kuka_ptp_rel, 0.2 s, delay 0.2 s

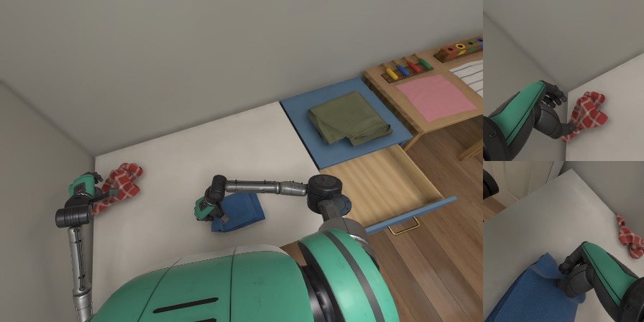R joints 54 27 -78 97 67 -63 -27, 375 33 820, 0 -18 -98, -2 98 -18, 6, tips 16 24 124, 21 45 124, 5 46 124, -13 48 122, -28 49 109. L joints 13 37 4 119 19 -72 25, 535 354 1024, 33 8 -94, -92 -19 -34, 47, tips 15 -16 125, 21 -77 125, 4 -78 125, -13 -78 122, -28 -80 109. Torso joints 311. Base. Camera 50 -70 1714, 51 -9 -86, -31 -95 -9

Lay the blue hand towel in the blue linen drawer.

R: PTP_REL {A1 0.72, A2 1.93, A3 1.01, A4 2.83, A5 1.00, A6 -1.25, A7 0.50}
R: GRIP(0.1)
L: PTP_REL {A1 -0.03, A2 0.00, A3 -0.01, A4 0.13, A5 -0.05, A6 -0.08, A7 0.05}
L: GRIP(46.8)
